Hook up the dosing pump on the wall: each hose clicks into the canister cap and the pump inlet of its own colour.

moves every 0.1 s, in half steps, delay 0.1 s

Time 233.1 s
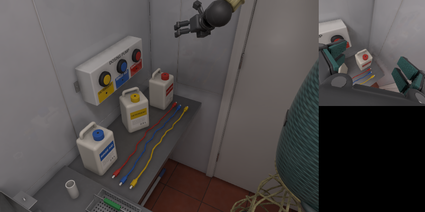C538 R534598500468557576594512531112e636485488

hold
R499500498
R496504498499498498500
R490510497498496497500
R485516493498492494500
R479524491496488491500
R472532488495486489500
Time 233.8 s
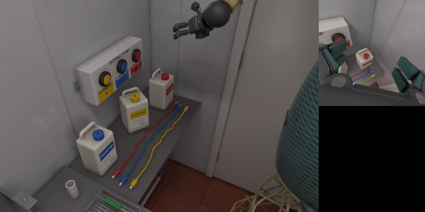C538 R532600499467558574594510534112e635486489

R468538486494484487500
R463544482492480486500e467514509
R459552477490476485500e463516509
R456556472488472484500e458520513
R452562470487468482500e454524515
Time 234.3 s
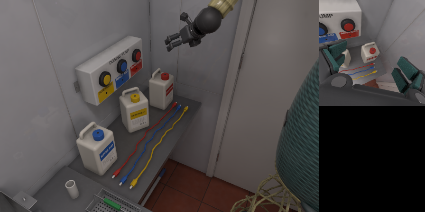C538 R523611495463567565587501549112e625489491

R450568467487464482500
R448572461487462482500
R448576454487460485500
R447578449487456485500
R448580446485454486500
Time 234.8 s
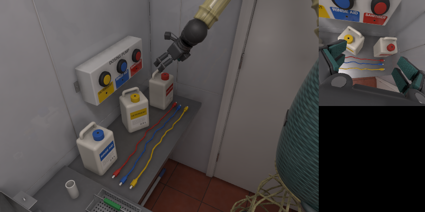C538 R510630485458580543567494574112e610498495

R450582442485452489500
R451584437484450492500
R453584433484450494500
R456582431483450497500
R459580428483448500500e440560513
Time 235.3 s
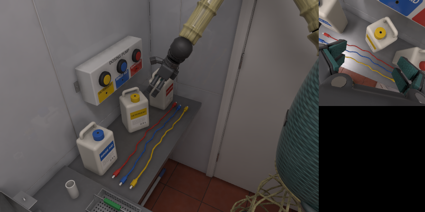C538 R496652470455588513528500596112e593511499

R463578426482448503500e442568514
R466574424483450507500e444574518
R470570423482450510500e447576515
R475566422482452513500e450580516
R477562426483454514500
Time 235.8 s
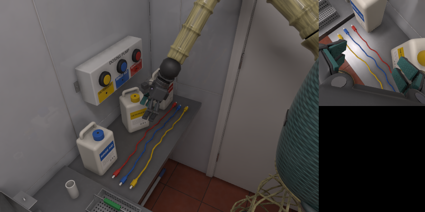C538 R486673450455586478481515597112e576529500

R481558428483456517500e459580514
R484554428482460520500e465586520
R487548433482464523500e468584517
R491542438483466524500e469580512
R493540441484470523500e472578510
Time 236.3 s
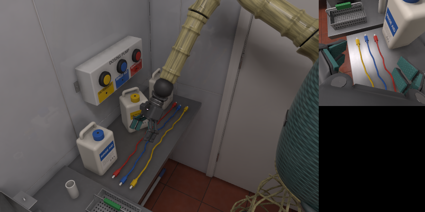C538 R481688430457573448443522579112e564549501

R495536445484474523500e475574506
R498532448486476525500e478570503
R499526454487480524500e481562501
R501522460488482521500e484554499
R502520464488484521500e486550498
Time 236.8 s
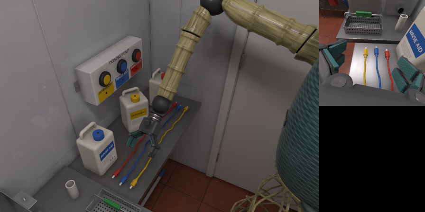C538 R480698416458556429421517560112e557567501

R503518469489488520500e487550499
R502516474492490516500e490542500
R499512478492492513500e492536499
R502510482495494511500e492530496
R502506486496496508500e496518498
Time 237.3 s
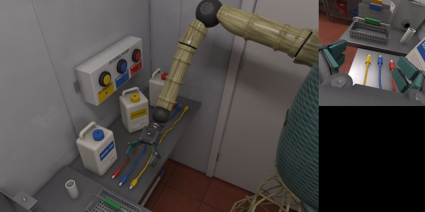C538 R480703408459542419413508549112e553579500

R501504492496498505500e496516498
hold
R500500500
hold
hold
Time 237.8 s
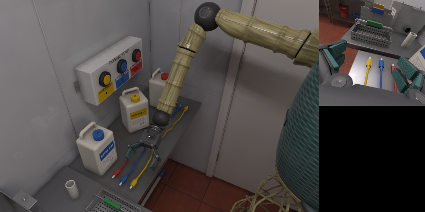C538 R481704406459539418412506547112e553582500

R497506495498500501460
R493514493497500500460
R489522491500500500460
R487524492501502502460
R491516494501502502465
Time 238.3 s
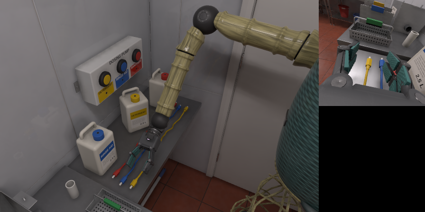C538 R479707404459538417412506547062e551585498

hold
R500500500
hold
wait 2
R503492500
R503488500499500498500
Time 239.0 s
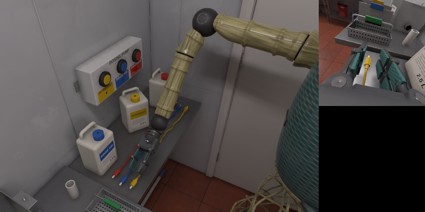C538 R478709404458538418412505547034e551587498

R500496500
R498508497
R498508497501498502500
hold
hold
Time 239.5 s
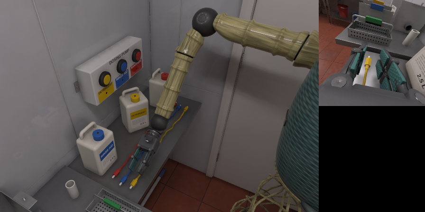C538 R478708404458538417412505547034e550586498

hold
R502496503
R503492505
R501496502
R498504497
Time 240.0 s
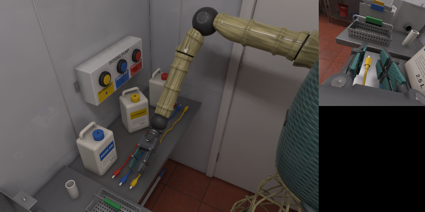C538 R478708405458538417412505547034e551586498

R497506495
hold
hold
hold
R501496502
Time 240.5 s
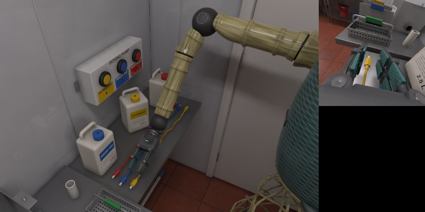C538 R478708404459538417412505547034e550586497

R502494503499500498500
R500498500
R499504496502500499500
R498506497
hold
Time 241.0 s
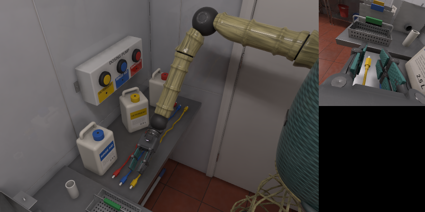C538 R478708404459538417412506547034e550586497

hold
hold
R503494500
R504490502
R501496502
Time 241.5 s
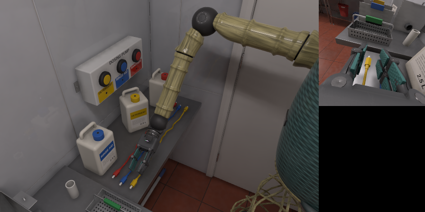C538 R478708404459539418412506547034e550585497

R499506498
R498508497
hold
hold
hold
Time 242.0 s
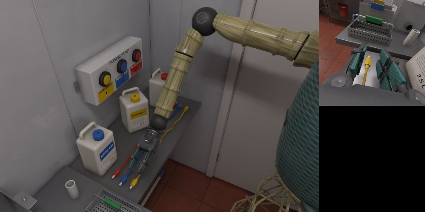C538 R478708404459539418412506547034e550586497

R501494502
R501492502
R500498500
R500506497
hold
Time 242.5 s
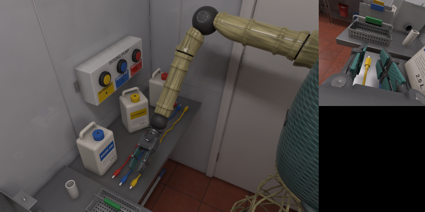C538 R478707404459539418412506547034e550585497

R499502498
hold
hold
R495524489500500503500
R491548480
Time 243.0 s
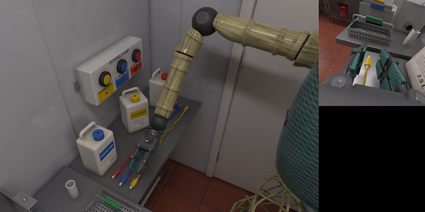C538 R478709404459539418412505547034e550586497

R491556477
R492544481500502500500
R496524488e500532500
Re505512507
hold
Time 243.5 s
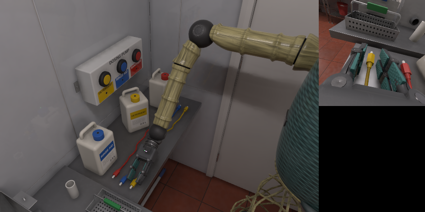C538 R476720399458538418412505547034e547597493

hold
R499500498500500500466
R500500500
hold
hold
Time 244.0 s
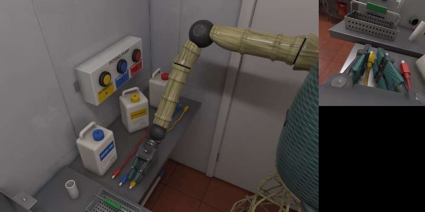C538 R476719399458538418412505547017e548598494

hold
hold
R495464503502498499500
R491424511504496499500
R483394522506494498500
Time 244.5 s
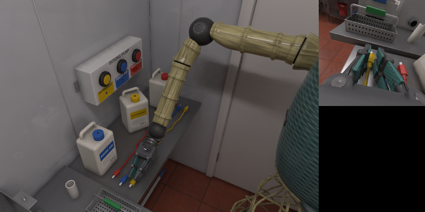C538 R475714400458539418412505547017e548595494

R479384529508492497500
R473384541511492495500
R470388548514494492500e512362458
R468394552519500492500
R469398556523506491500
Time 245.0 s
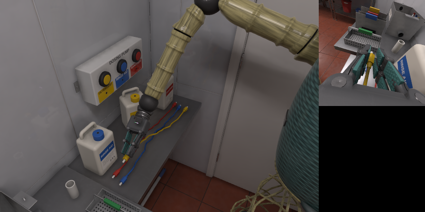C538 R469684410464548420410504543017e549561487

R470406558529512489500
R470414558534520489500
R471424562539532490500
R473432566543544492500
R474444564543554494500
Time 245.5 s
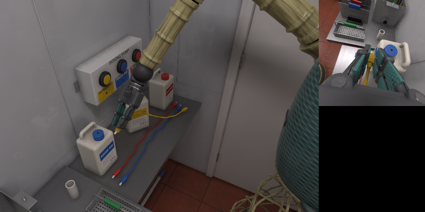C538 R460661427457572446420497560017e556526467

R479456561539556497500
R486472546532548500500e521462468
R492486530523536501500e524496559
R496492525517530503500e525522615
R497492531516532506500e522536619
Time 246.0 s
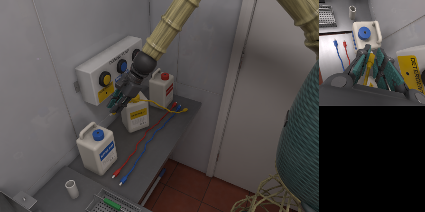C538 R457653439444582490451477584017e563512457

R494488536518540512500e510534576
R493488535520550518500e495530538
R494492536522556524500e479530508
R496498542515556536500
R498504543508552546500
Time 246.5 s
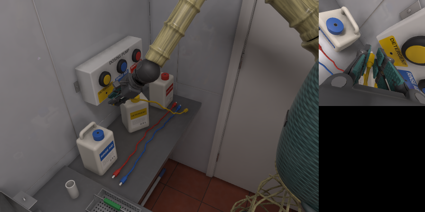C538 R455650449436571529494458591017e564520474

R501506536495544552500
R501506526484536558500
R501504519481524553500e489566554
R500500510478514542500e498556553
R498498504484506526500e503534535
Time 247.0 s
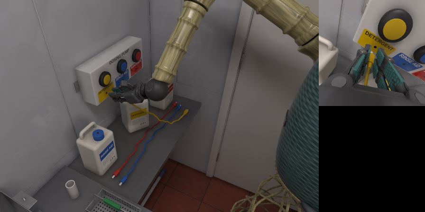C538 R455651457422542547541477588017e559535483

R500498500
hold
R500500497500500500500
hold
hold
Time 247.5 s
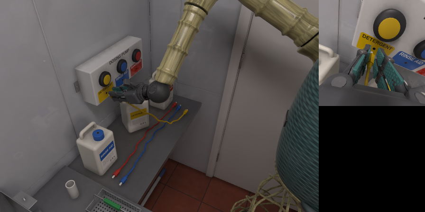C538 R455650457420538546544485589017e559539488

R493500507500502500500
R483498514500504500500
R485498513
R493498507500502497500
hold
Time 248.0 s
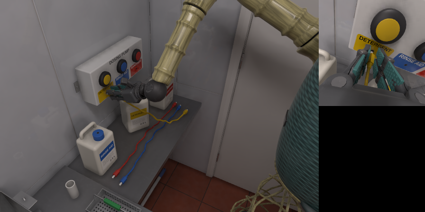C538 R452650460421538548545485588017e559540487

hold
hold
hold
R499498498501500502500
hold
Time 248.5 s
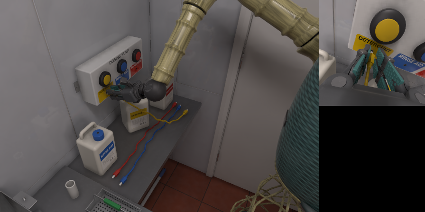C538 R452650460421538548546484587017e559539487

R497498500
R492500503
R487500506e500508507
R482500510
R478500513500500503500
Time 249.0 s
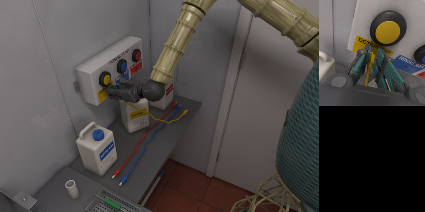C538 R451650460421538548546484587017e558540487

R473500514502498506500
R472498515
R470498516505500507500
R473498514
R476498514
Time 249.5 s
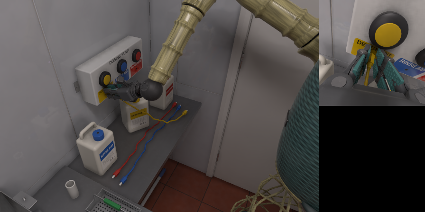C538 R449650461421537549546484587017e558541487

R489500508500498503500
R501500502498500501500e504500509
R503500498500500500500
hold
hold
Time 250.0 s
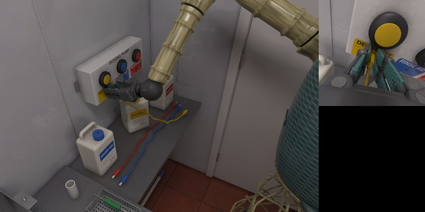C538 R449650462421537548546484587017e558541488

R502500499499500498517
hold
hold
hold
R503498498
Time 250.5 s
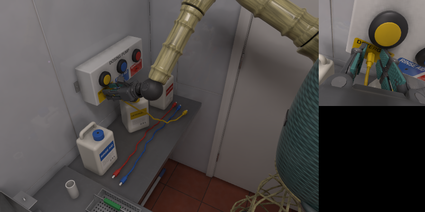C538 R449650461421538548546485588034e558541488

R521496488
R542490476
R565478464498504497500e519470499
R584472460495508493500e526460502
R605478468489516488500e532456504
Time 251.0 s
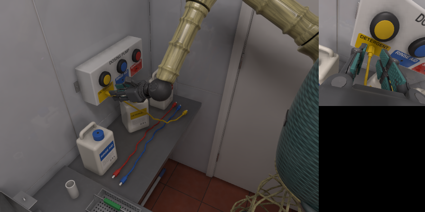C538 R460647456422540549547485587034e560537487

R618496483483524480500e534462510
R616522511480536475500e529484524
R605546538479546473500e520508535
R591566560480552475500e510530539
R579576571482556478500e502542540
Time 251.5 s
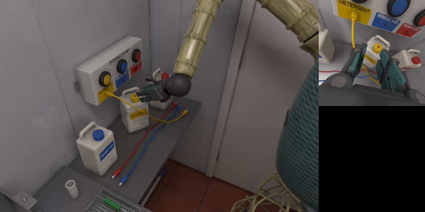C538 R489651458448561560568487572034e568531492

R570580578487558482500e496554539
R565580582491560484500e492562537
R565582582495562489500e491568536
R563582583499562496500e491568533
R564582580504562499500e493572532
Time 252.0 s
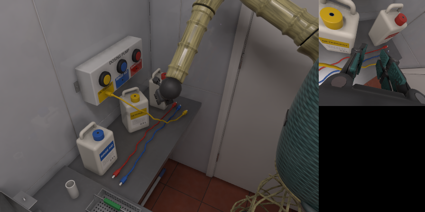C538 R508672479493571570594482528034e567545503

R564580577508564501500e495572531
R567580575511564505500e497574531
R568580572514562510500e503572532
R569580567516560513500e504574529
R566578559519554513500e508570529
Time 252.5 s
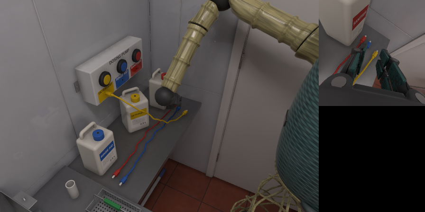C538 R525694500531565569594488470034e567564512

R551570545516542513500e506562523
R535558529511528509500e502550513
R519532513506514505500e503526508
hold
hold
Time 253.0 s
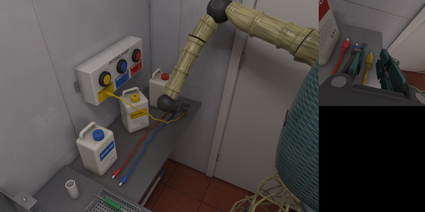C538 R536709509545561565582500443034e568579517

hold
hold
hold
R505522504
R510546508499502498500
R511552509e493542500
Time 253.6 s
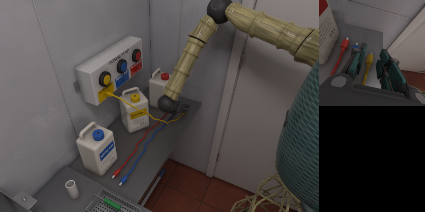C538 R537712509545561565582500443034e568580517

R510542510e497536502
R506522505e498520501
Re501508502
hold
R500500500
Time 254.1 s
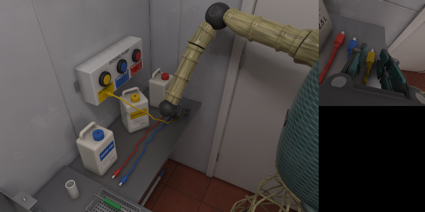C538 R538719511546561565582499443034e567586517

hold
R500500500500500500466
hold
hold
hold
